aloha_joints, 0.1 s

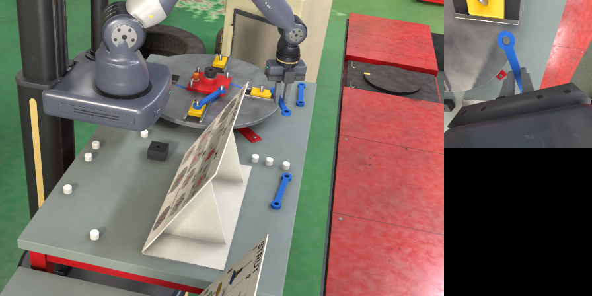R joints -22 49 87 0 44 -90, 494 180 115, 0 0 -100, 93 38 0, 15. Torso joints 584. Base. Camera 546 -1459 1011, -11 82 -56, 98 19 9
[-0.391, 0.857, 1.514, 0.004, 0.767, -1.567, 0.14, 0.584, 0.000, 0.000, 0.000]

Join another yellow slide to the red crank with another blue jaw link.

[-0.499, 0.796, 1.565, 0.013, 0.784, -1.771, 0.00, 0.585, 0.000, 0.000, 0.000]
